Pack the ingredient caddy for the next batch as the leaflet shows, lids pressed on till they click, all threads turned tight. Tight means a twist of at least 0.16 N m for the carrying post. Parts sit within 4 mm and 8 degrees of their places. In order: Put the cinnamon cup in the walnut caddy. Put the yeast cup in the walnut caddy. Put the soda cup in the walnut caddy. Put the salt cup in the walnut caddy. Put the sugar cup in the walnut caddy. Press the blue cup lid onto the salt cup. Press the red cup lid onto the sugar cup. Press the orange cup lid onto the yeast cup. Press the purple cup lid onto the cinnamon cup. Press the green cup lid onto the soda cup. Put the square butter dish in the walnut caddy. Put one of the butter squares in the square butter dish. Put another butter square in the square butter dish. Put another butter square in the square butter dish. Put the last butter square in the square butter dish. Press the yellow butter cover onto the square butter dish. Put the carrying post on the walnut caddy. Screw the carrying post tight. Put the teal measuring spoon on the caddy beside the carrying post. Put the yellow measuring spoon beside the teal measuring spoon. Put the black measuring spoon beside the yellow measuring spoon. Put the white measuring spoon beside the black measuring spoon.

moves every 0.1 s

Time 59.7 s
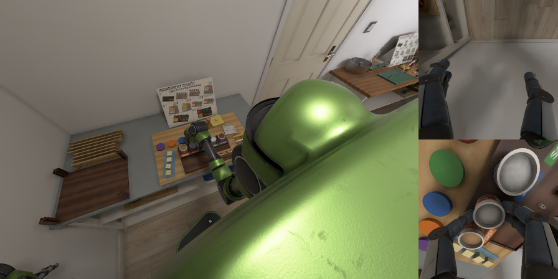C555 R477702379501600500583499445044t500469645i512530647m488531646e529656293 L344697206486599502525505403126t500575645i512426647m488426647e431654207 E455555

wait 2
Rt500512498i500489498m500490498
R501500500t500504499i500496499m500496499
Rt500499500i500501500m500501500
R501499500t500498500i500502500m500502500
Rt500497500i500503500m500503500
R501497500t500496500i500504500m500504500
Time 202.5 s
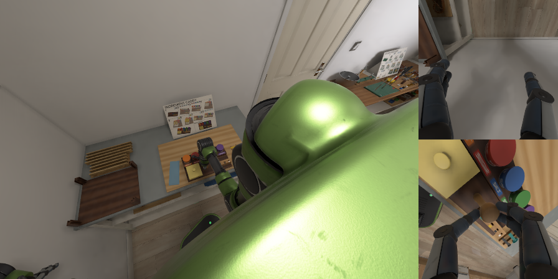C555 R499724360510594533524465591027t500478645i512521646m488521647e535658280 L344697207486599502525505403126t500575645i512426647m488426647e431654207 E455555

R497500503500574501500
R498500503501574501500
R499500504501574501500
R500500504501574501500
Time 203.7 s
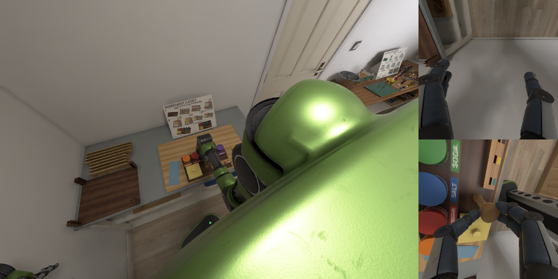C555 R499724361520594472557465426026t500478645i512521646m488521647e533657285 L344697206486599502525505403126t500575645i512426647m488426647e431654207 E455555

R502499500501507499500
hold
R501500500
hold
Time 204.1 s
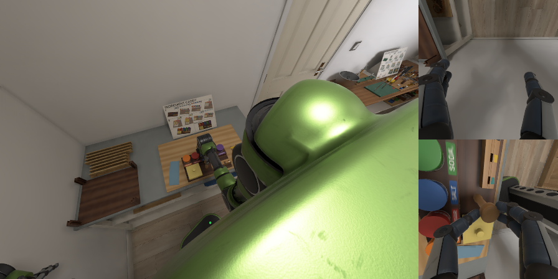C555 R499724361519594472552466422026t500478645i512521646m488521647e533657285 L344697206486599502525505403126t500575645i512426647m488426647e431654207 E455555

Rt500509497i500494498m500493498
R501499500t500503499i500498499m500498499
R501498500t500499500i500501500m500501500
Rt500498500i500502500m500502500
R501498499500499500500t500497500i500503500m500503500
R501499499500493500500t500496500i500504500m500504500
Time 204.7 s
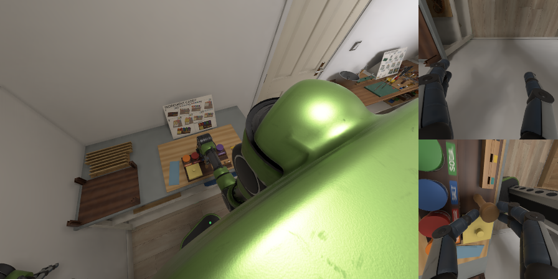C555 R499724361520594472552466422032t500475645i512523646m488523647e533657285 L344697206486599502525505403126t500575645i512426647m488426647e431654207 E455555

R500499499500483500500
R499500498500466500500m500503500
R499500497500451500500
R499500496500438501500i500501500
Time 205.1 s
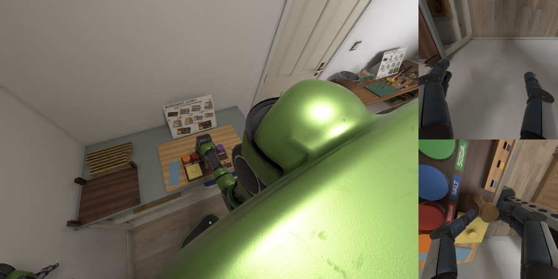C555 R499723361528594479573465441038t500472645i512526647m488527647e533657284 L344697206486599502525505403126t500575645i512426647m488426647e431654207 E455555

R499500496499432501500
R500500495499428501500
R500500496500427501500
R501500496500426501500
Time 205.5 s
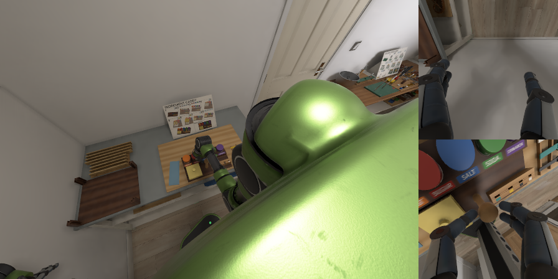C555 R499724360535594503593465509039t500472645i512527647m488527647e534657282 L344697206486599502525505403126t500575645i512426647m488426647e431654207 E455555

R502499496500426501500
R503499496499427500500
R503500496499427500500
R504500498499427500500
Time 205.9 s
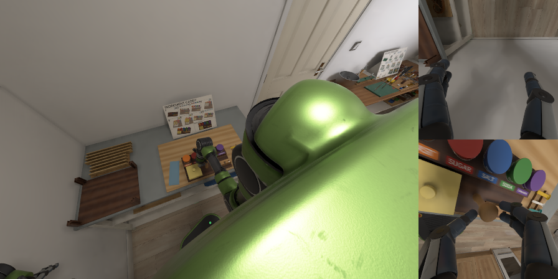C555 R499723360521594528557465574039t500472645i512527647m488528647e535658280 L344697206486599502525505403126t500575645i512426647m488426647e431654207 E455555

R504500498499427500500
R504499499499427500500
R504500499499427500500
R504500500499426500500
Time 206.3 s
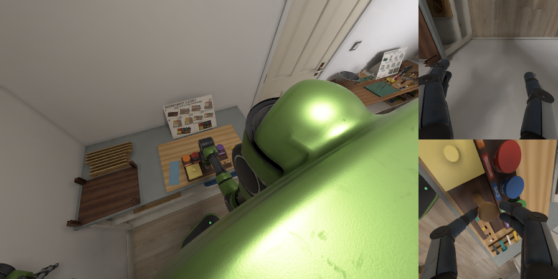C555 R500723360494594534485465592039t500472645i512527647m488528647e536657279 L344697206486599502525505403126t500575645i512426647m488426647e431654207 E455555

R505500501499426500500
R504500501500426499500
R504500502500427499500
R503500502500427499500
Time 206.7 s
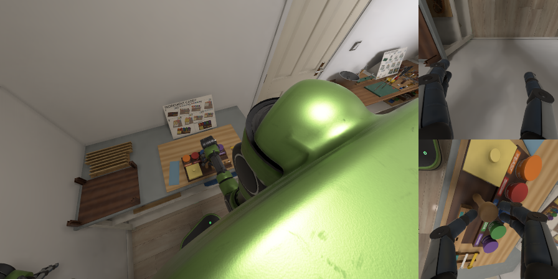C555 R500724360471594519422465552039t500472645i512527647m488528647e535657279 L344697206486599502525505403126t500575645i512426647m488426647e431654207 E455555

R502499503500426499500
R502499503500426499500
R501499503500426500500
R501500503500427500500
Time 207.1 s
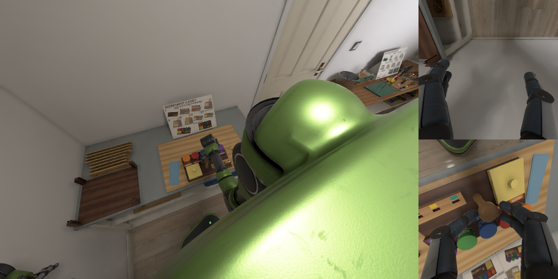C555 R500723361466594492409465478039t500472645i512527647m488528647e534657282 L344697206486599502525505403126t500575645i512426647m488426647e431654207 E455555

R500500503500427500500
R499499502501427500500
R498499502501427500500
R498499501501428500500
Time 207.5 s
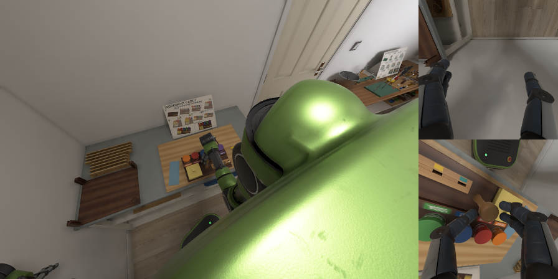C555 R500723361483594469453465419039t500472645i512527647m488528647e533657284 L344697206486599502525505403126t500575645i512426647m488426647e431654207 E455555

R498500501501433500500
R498500501501445500500
R499499500501460500500
R500499500501476501500
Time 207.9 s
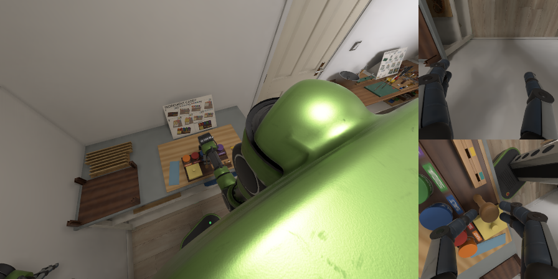C555 R499724361505594466513465407039t500472645i512527647m488528647e533657285 L344697206486599502525505403126t500575645i512426647m488426647e431654207 E455555

hold
hold
hold
hold
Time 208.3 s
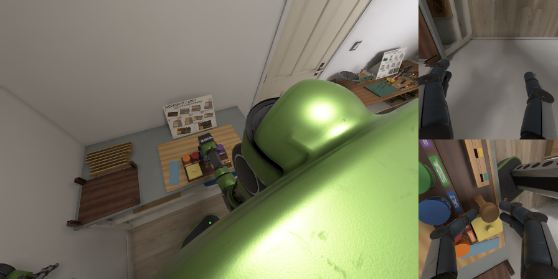C555 R499723362508594467522466409039t500472645i512527647m488528647e533657285 L344697206486599502525505403126t500575645i512426647m488426647e431654207 E455555

hold
Rt500505500i500495500m500495500
R501501499
Rt500505500i500495500m500495500
Rt500505500i500495500m500495500
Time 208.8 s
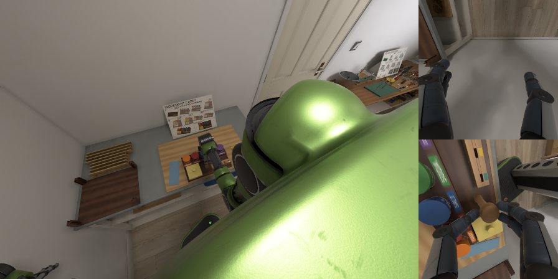C555 R499724361508594467522466409029t500477646i512522647m488522647e533657285 L344697206486599502525505403126t500575645i512426647m488426647e431654207 E455555

Rt500499500i500495500m500494500
Rt500503499i500498499m500497499
Rt500508497i500495498m500495498
R500500500500501500500t500513496i500493497m500492497
R501500500500508500500i500492498
R502499500500518500500m500491497
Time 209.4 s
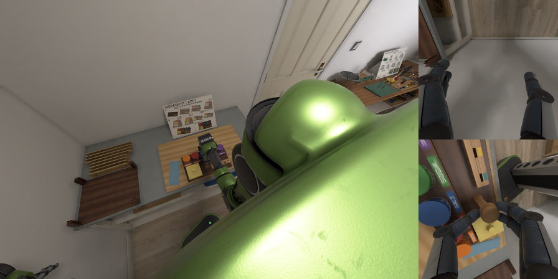C555 R499724361507594467519466408027t500478645i512521646m488522647e533657284 L344697206486599502525505403126t500575645i512426647m488426647e431654207 E455555

R503499499500535500500
R504499499500550500500
R505499498500562500500
R505499498500569500500
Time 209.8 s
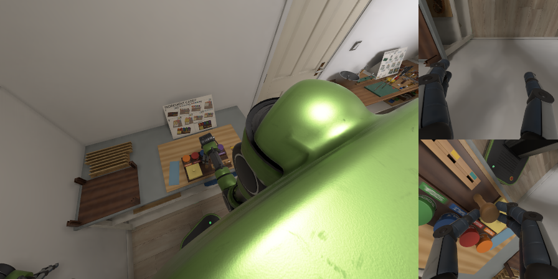C555 R500724361488594468468466411027t500478645i512521646m488521647e533657284 L344697206486599502525505403126t500575645i512426647m488426647e431654207 E455555

R504499497500572499500
R504499497500573499500
R503499496500573499500
R502500496500574500500
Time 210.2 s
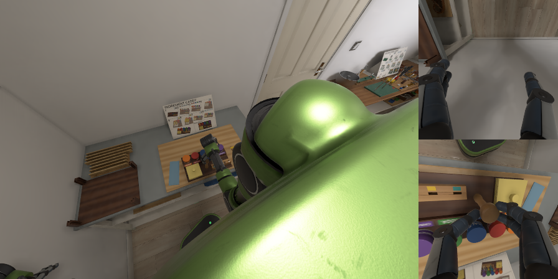C555 R500724361469594487414466462027t500478645i512521646m488521647e534657282 L344697206486599502525505403126t500575645i512426647m488426647e431654207 E455555

R501500496499574500500
R501499495499574500500
R500499496499573500500
R499499496500573500500
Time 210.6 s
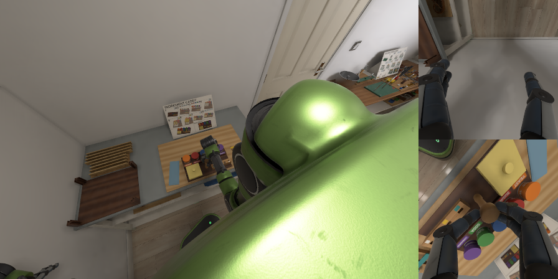C555 R500724360469594514414466537027t500478645i512521646m488521646e535658280 L344697207486599502525505403126t500575645i512426647m488426647e431654207 E455555

R498499497500573500500
R498499497500573500500
R497499498499573501500
R497500499499573501500
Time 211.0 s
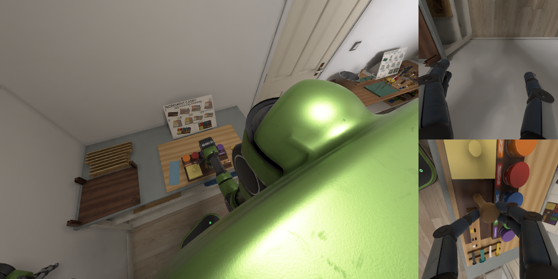C555 R500724360489594533467465588027t500478645i512521646m488521646e536658279 L344697207486599502525505403126t500575645i512426647m488426647e431654207 E455555

R497500500500574501500
R497499500500574501500
R497499501500574501500
R497499502500574501500
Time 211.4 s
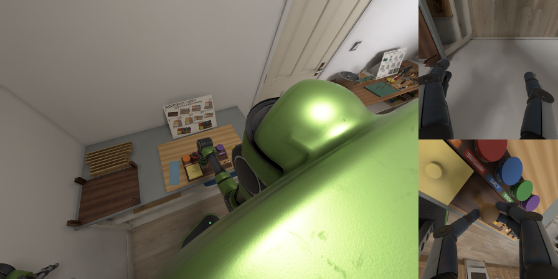C555 R499724360517594531542465584027t500477645i512521646m488521646e536658280 L344697207486599502525505403126t500575645i512426647m488426647e432654207 E455555

R498499503500574501500
R498500503501574501500
R499500503501574501500
R500500504501573501500
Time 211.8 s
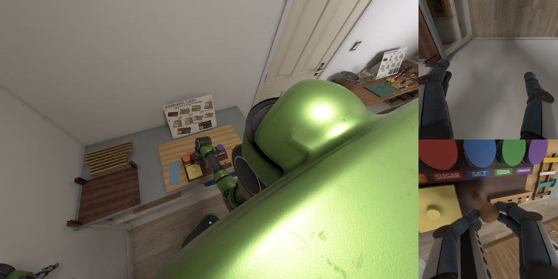C555 R499724360534594509590465527027t500477645i512520646m488521646e534657282 L344697206486599502525505403126t500575645i512426647m488426647e432654207 E455555

R501499504501573501500
R502499504501573501500
R502500504501572500500
R503500503501568500500
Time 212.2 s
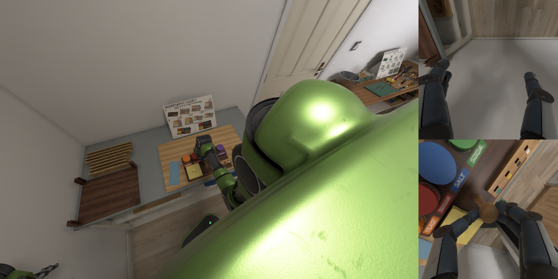C555 R499724361530594482581465454027t500477645i512520646m488521646e533657284 L344697206486599502525505403126t500575645i512426647m488426647e432654207 E455555

R503500502501555500500
R502499502502541500500
R502499501501524500500
hold
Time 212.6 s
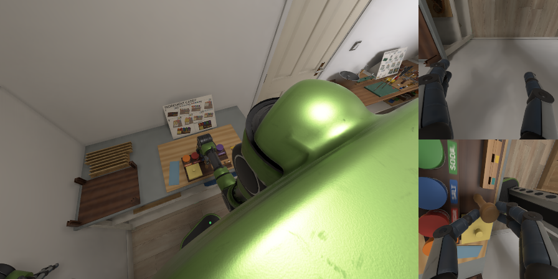C555 R499724361519594472554466423027t500477645i512520646m488521646e533657285 L344697206486599502525505403126t500575645i512426647m488426647e431654207 E455555

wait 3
Rt500509497i500494498m500494498
Rt500503499i500498499m500498499
R501498499t500499500i500501500m500501500
R501498499500499500500t500498500i500502500m500502500
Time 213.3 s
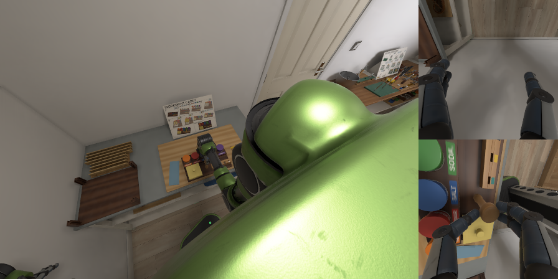C555 R499724361519594472552466422030t500476645i512522647m488522647e533657285 L344697206486599502525505403126t500575645i512426647m488426647e431654207 E455555

R500498499500493500500t500497500i500503500m500503500
R500499499500483500500t500496500i500504500m500504500
R499500498500466500500t500497500m500503500
R499500497500451500500t500499500i500503500m500503500
